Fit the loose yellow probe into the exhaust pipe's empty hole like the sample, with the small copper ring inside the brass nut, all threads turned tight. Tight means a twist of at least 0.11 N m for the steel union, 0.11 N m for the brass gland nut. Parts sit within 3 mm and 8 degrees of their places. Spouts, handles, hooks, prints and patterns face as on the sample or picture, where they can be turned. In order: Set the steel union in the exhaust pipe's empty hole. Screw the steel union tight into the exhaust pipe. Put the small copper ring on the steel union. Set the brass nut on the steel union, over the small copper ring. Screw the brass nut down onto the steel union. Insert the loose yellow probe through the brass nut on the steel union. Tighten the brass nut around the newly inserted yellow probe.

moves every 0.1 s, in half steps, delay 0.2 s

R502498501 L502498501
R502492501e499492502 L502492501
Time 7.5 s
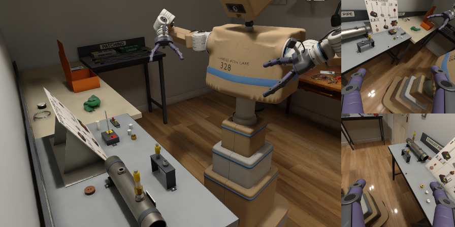C526 R489583566508557418401498489126t500426646i500574647e491569673 L575578461429556543526464590126t500575646i500426647e674559456

R501480503e505476503 L501480503e492494494
R503466504e507462504 L503466504e488488489
R504454502e502454501 L504454502e488476489
R502448501e502450501 L502448501e489466492
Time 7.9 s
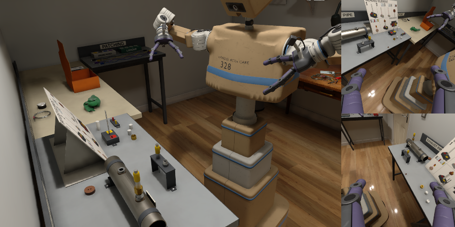C526 R489580566508557418401498489126t500426646i500574647e491567673 L575575461429556543526464590126t500575646i500426647e673559456

R501456503e502456501 L501456503e490470493
R501462503e502460501 L501460503e492470494
R502458501e502456501 L502458501e494468494
R502460501e504456502 L502460501e494468494
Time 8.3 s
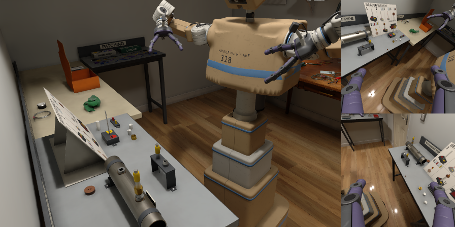C526 R489571566508557418401498489126t500426646i500574647e492557674 L575566461429556543526464590126t500575646i500426647e671553454

R502464501e505458503 L501464503e494470494
R502464501e504458502 L501464503e494472494
R501462503e504458502 L502462501e492474494
R501468503e509456505 L502468501e492476494
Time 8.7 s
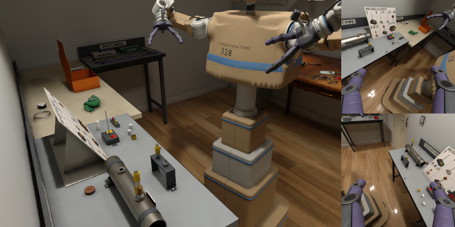C526 R489563566508557418401498489126t500426646i500574647e493547674 L575558461429556543526464590126t500575646i500426647e670546453

R504482502e511462508 L501482503e494486494
hold
hold
hold
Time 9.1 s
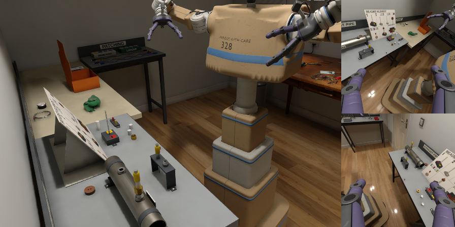C526 R489558566508557418401498489126t500426646i500574647e495538675 L575553461429556543526464590126t500575646i500426647e669542452

hold
R501496503
B502501500
B507504500
B514508500
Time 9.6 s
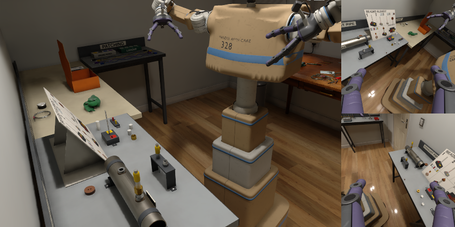C526 R489558566508557418401498489126t500426646i500574647e495538676 L575553461429556543526464590126t500575646i500426647e669542452

B521511500
B527514500
B533517501
B538520501
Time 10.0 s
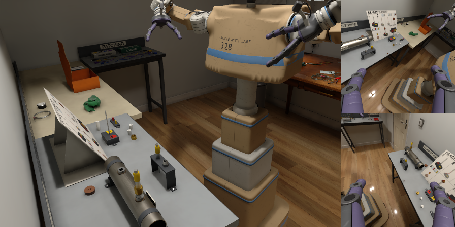C526 R487558560508557418401498489126t500426646i500574647e493538669 L573553456429556543526464590126t500575646i500426647e667542446

R501498498 B542522501
B545524500
B548526500
B549526501
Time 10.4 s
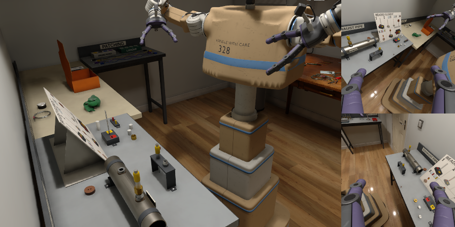C526 R483558545508557418401498488126t500426646i500574647e487538652 L568553441429556543525464590126t500575646i500426647e661542429

B551527501
B549526501
B549526500
B546524500
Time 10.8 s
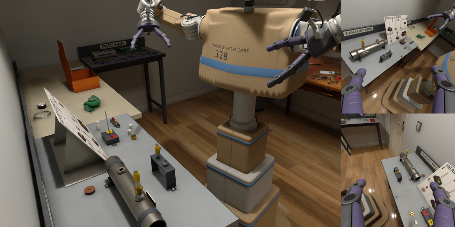C526 R474558520509557418401498488126t500426646i500574647e480538630 L560553415429556543525464590126t500575646i500426647e654542407

B541522501
B538520501
B532517500
B527515500
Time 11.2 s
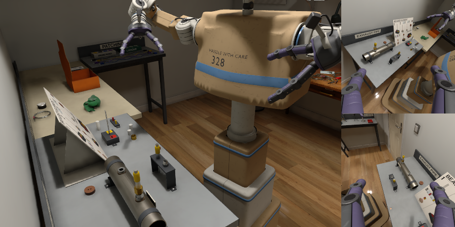C526 R468558500509557418401498488126t500426646i500574647e474538608 L555553396429556543525464590126t500575646i500426647e648542386

L502496505 B522512500
B515507500
B508504500
hold
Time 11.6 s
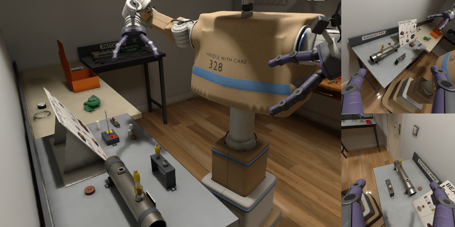C526 R464558485509557418401498488126t500426646i500574647e470538595 L550553381429556543525464590126t500575646i500426647e644542373

hold
hold
hold
hold
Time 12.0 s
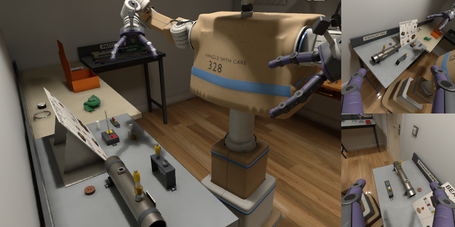C526 R463558483509557418401498488126t500426646i500574647e469538593 L550553379429556542525464590126t500575646i500426647e644542371

hold
hold
hold
hold
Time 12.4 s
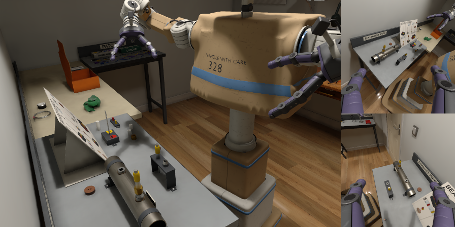C526 R463558483509557418401498488126t500426646i500574647e468538593 L549553379429556543525464590126t500575646i500426647e643542370

hold
hold
hold
hold
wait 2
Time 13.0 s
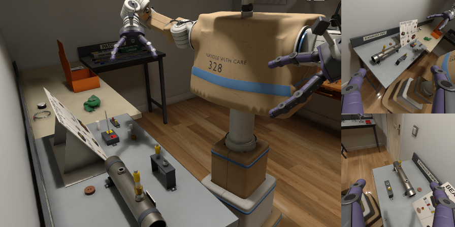C526 R463558483509557418401498488126t500426646i500574647e469538593 L549553379429556542525464590126t500575646i500426647e643542370

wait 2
R503502490502500501500t500512500i500488500
R504508477504498502500
R501514464505498503500t500511500i500489500e401562414
R500516454505500503500t500507499i500490499e384578378
R500524441510500503500t500506500i500489500e401552359
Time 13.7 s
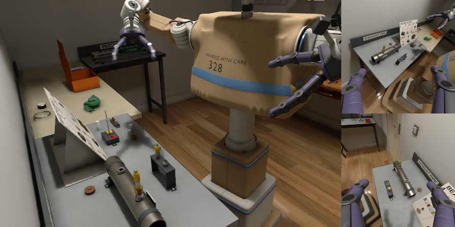C526 R463559480509558419401498487113t500435647i500564647e463540589 L550553379429556542525464590126t500575646i500426647e643542370

R503534424517498507500t500505500i500489500e426508355
R504540413519494511500t500506500i500489500e448484362
R501544407521494511500t500507500i500489496e467472368
R498550408523494512500t500508500i500489493e481464380
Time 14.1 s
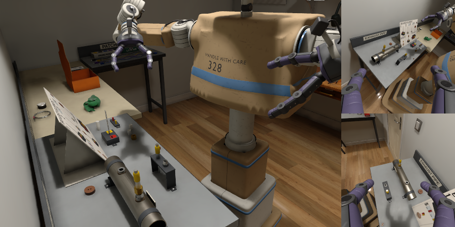C526 R463565467509564424401497485093t500443646i500553647e443550562 L549553379429556542525464590126t500575646i500426647e643542370

R495552409523494512500t500508500i500487486e492460389
R496552416522494510500t500508498i500488487e504456400
R498554424522494510500t500508495i500489491e512454406
R501556435522494510500t500508491i500490496e518456412
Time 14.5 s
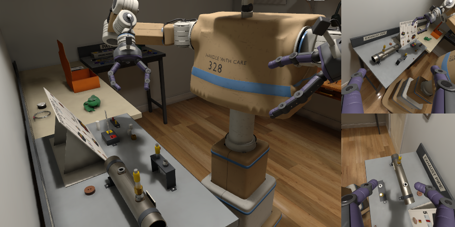C526 R463574450508575434402493479073t500451646i500540642e438544536 L550553379429556542525464590126t500575646i500426647e644542371

R505556448522494510500t500509488i500491498e524460418
R512556461522494510500t500511488i500494499e528466424
R517558473520492509500t500509493e529476429
R522560485521492507500t500507496e533474436
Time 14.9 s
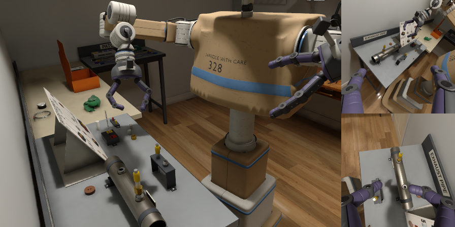C526 R463589432506587451405491472045t500463638i500525631e441535517 L550553379429556542525464590126t500575646i500426647e644542371

R526560498523492508500t500505499i500499500e533480440
R531560510523492508500t500505499e533488443
R538560518522492505500t500505500e529504447
R540560526522492505500t500506499i500496499e526512453
